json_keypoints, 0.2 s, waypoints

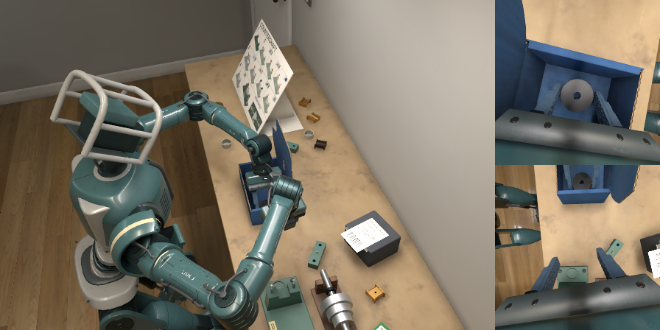R 398 -253 160, 0 26 -97, 100 0 0, 70. L 448 -57 22, -7 -38 -92, -98 20 0, 61. Base. Camera 61 -1007 1203, 24 68 -69, 92 -39 -7
{"right": {"points": [398.0, -284.4, 276.1, 353.5, -253.5, 160.0, 443.2, -253.2, 160.3]}, "left": {"points": [456.5, -11.4, 132.5, 407.9, -48.6, 21.6, 487.4, -65.1, 22.0]}, "base": [0.0, 0.0, 0.000]}

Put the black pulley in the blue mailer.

{"right": {"points": [398.1, -284.7, 276.2, 353.5, -253.7, 160.1, 443.2, -253.5, 160.4]}, "left": {"points": [456.1, -11.2, 131.4, 402.4, -47.4, 20.4, 492.3, -66.1, 21.0]}}
